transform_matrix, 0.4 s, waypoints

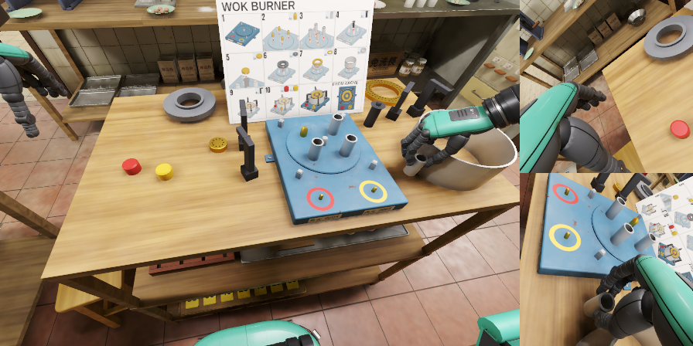R 418 -434 61, -1 0 -100, 50 87 0, 19, tips 15 29 124, 24 63 126, 6 62 125, -10 40 63, -21 39 56. L 542 298 178, 0 0 -100, -100 -2 0, 96, tips 15 12 123, 21 -106 124, 4 -106 125, -13 -107 122, -28 -104 102. Base. Head -10 42. Camera 147 -14 424, 62 -12 -78, -17 -99 3
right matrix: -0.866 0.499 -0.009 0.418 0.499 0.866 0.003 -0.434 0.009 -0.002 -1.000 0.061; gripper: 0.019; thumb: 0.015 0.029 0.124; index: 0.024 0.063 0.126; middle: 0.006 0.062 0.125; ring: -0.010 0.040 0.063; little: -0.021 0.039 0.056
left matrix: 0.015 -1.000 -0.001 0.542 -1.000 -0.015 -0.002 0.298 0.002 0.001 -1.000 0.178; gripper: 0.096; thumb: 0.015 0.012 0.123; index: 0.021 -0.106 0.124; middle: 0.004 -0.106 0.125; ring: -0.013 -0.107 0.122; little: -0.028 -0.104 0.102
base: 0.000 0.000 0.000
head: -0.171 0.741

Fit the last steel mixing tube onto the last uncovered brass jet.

right matrix: -0.868 0.497 -0.012 0.445 0.497 0.868 0.009 -0.398 0.015 0.002 -1.000 0.141; gripper: 0.004; thumb: 0.017 0.046 0.119; index: 0.022 0.053 0.123; middle: 0.006 0.055 0.122; ring: -0.010 0.040 0.059; little: -0.021 0.040 0.053
left matrix: 0.000 -1.000 -0.001 0.542 -1.000 0.000 0.000 0.298 0.000 0.001 -1.000 0.179
base: 0.000 -0.001 0.000
